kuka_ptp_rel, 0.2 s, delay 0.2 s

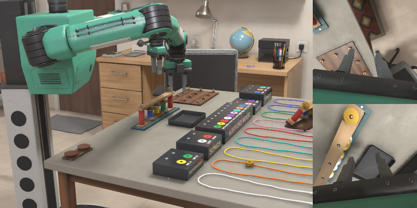R joints 102 -2 -108 90 -76 72 -26, 478 139 120, 0 0 -100, 92 39 0, 46. L joints 99 84 -99 136 91 -90 87, 356 372 147, 0 0 -100, -58 81 0, 46. Torso joints 588. Base. Camera 653 -1669 569, -14 95 -27, 99 14 -2

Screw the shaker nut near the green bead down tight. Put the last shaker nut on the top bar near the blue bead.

R: PTP_REL {A1 -0.23, A2 5.09, A3 -1.05, A4 0.87, A5 -0.62, A6 0.21, A7 -8.00}
L: PTP_REL {A1 1.03, A2 -7.94, A3 -1.87, A4 -1.99, A5 0.31, A6 1.92, A7 5.75}
